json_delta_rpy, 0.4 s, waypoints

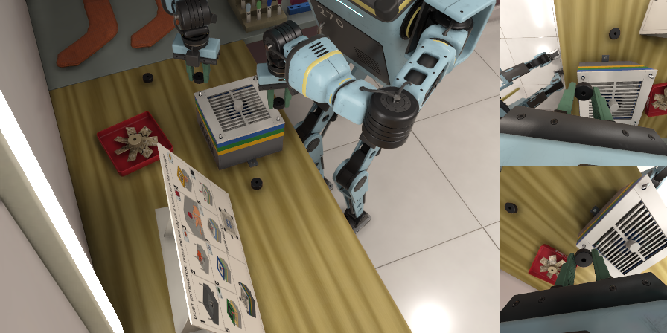R 477 -167 191, 0 -1 -100, -61 79 -1, 30. L 380 39 192, 0 -1 -100, 83 -56 0, 30. Base. Camera 1068 720 1240, -39 -44 -81, -76 65 0

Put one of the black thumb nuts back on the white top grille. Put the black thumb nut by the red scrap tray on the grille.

{"right": {"position": {"x": 1.0, "y": 0.3, "z": -32.7}, "rotation": {"roll": -0.1, "pitch": 0.1, "yaw": 7.8}, "grip": 0.01}, "left": {"position": {"x": -0.5, "y": 0.1, "z": -34.0}, "rotation": {"roll": 0.0, "pitch": 0.1, "yaw": 6.6}, "grip": 0.00}, "base": {"forward": -0.1, "left": 0.2, "turn_left": 0.0}}
